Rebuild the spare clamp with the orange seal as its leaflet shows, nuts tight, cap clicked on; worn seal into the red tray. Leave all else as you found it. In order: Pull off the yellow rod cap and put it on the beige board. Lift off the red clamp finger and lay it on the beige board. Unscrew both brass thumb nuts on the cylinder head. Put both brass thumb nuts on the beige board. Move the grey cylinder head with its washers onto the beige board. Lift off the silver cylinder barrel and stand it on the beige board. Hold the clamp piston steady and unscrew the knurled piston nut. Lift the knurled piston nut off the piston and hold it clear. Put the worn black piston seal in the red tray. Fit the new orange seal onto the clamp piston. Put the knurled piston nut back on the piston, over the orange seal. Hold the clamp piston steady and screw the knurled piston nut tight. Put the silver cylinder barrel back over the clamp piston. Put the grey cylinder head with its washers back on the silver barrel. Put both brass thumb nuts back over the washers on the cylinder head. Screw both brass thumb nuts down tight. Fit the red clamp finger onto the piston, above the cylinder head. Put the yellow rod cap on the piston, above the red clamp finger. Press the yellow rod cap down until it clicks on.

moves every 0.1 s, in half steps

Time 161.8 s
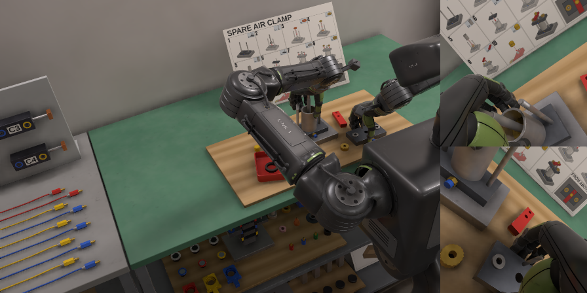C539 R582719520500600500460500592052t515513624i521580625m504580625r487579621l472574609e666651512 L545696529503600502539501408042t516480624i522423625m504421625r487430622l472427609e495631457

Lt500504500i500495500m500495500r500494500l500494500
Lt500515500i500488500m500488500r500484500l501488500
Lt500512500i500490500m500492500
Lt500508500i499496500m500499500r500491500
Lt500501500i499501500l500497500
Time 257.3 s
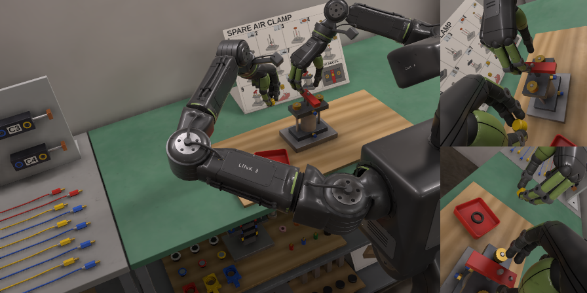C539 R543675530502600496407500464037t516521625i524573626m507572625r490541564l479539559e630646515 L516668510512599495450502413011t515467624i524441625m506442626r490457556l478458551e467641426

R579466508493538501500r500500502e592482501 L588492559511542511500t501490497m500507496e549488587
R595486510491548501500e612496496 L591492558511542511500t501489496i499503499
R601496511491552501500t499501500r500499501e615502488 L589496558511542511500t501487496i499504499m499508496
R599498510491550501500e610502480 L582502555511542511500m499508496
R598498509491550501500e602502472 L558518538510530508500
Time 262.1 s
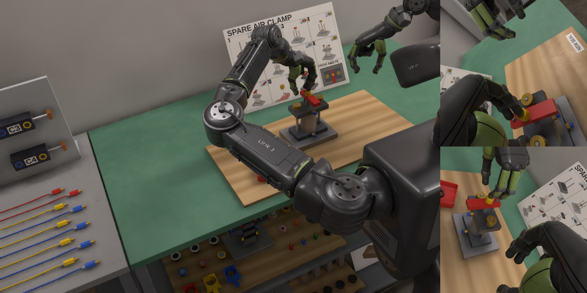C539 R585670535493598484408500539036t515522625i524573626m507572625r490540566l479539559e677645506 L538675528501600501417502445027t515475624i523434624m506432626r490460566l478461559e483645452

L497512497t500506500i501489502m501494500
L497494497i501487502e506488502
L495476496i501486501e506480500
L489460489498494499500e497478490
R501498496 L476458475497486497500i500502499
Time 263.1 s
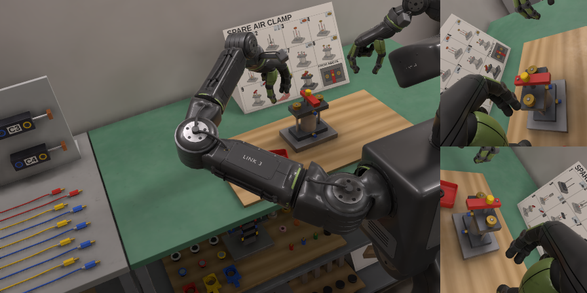C539 R585670535493598484408500539036t515522625i524573626m507572625r490540566l479539559e678645506 L518668511510599495444501417041t515481624i524425625m507426626r490460566l478461559e469641432

L433502443492460493500e465506421
L447502455494468493500e475508438
L463500468495478496500e485506457
L483498484
L496498494498498499500
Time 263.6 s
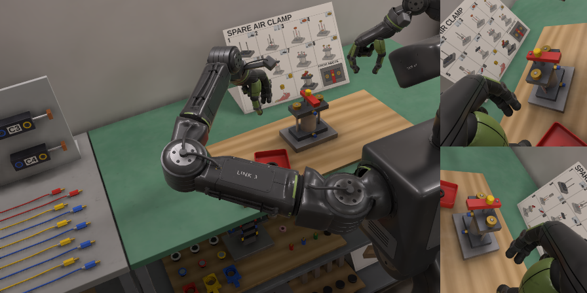C539 R585670535493598484408500539036t515522625i524573626m507572625r490540566l479539559e678645506 L508668503516599494463500407041t515481624i524425625m507426626r490460566l478461559e463643417

hold
hold
L501498498
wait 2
L503500499
hold
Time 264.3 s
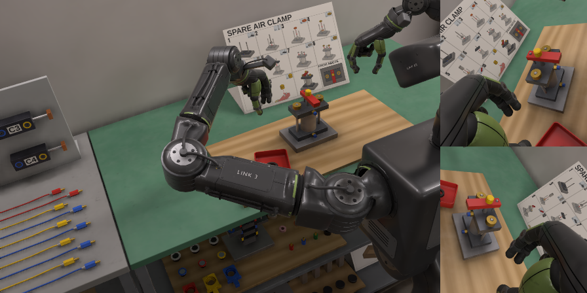C539 R585670535493598484408500539036t515522625i524573626m507572625r490540566l479539559e678645506 L508669503516598493463500407041t515481624i524425625m507426626r490460566l478461559e463643417

hold
hold
hold
hold
hold
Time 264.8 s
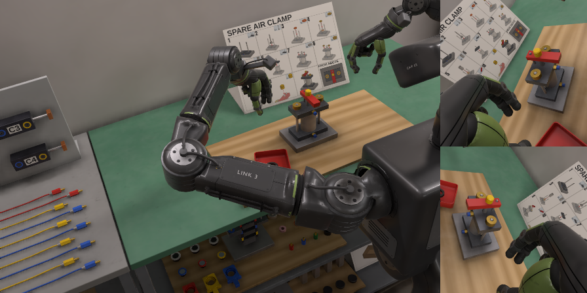C539 R585670535493598484408500539036t515522625i524573626m507572625r490540566l479539559e678645506 L508669503516598493463500407041t515481624i524425625m507426626r490460566l478461559e463643417

hold
hold
hold
hold
hold
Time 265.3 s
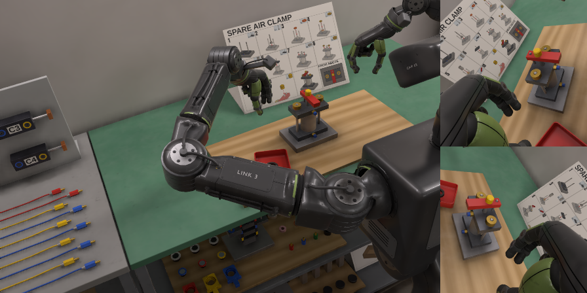C539 R585670535493598484408500539036t515522625i524573626m507572625r490540566l479539559e678645506 L508669503516598493463500407041t515481624i524425625m507426626r490460566l478461559e463643417

done
